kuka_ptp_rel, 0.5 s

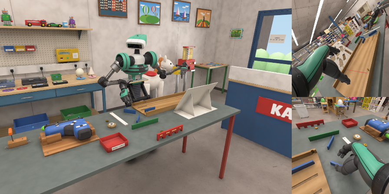R joints -14 44 15 119 26 -62 75, 469 -403 104, 42 33 -85, 63 -78 1, 31, tips 15 24 124, 24 70 125, 6 70 125, -10 40 66, -22 39 60. L joints -2 39 38 106 106 -87 -55, 397 364 241, 32 -47 -82, -47 67 -57, 96, tips 15 12 123, 21 -106 124, 4 -106 125, -13 -107 122, -28 -104 102. Torso joints 339. Base. Camera 1751 -1271 697, -73 60 -33, 63 78 2

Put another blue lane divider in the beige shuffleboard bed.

R: PTP_REL {A1 -2.12, A2 -3.75, A3 0.65, A4 -0.78, A5 -4.97, A6 1.50, A7 3.01}
R: GRIP(31.1)
L: PTP_REL {A1 -0.05, A2 -0.02, A3 0.07, A4 0.05, A5 0.02, A6 -0.02, A7 0.00}
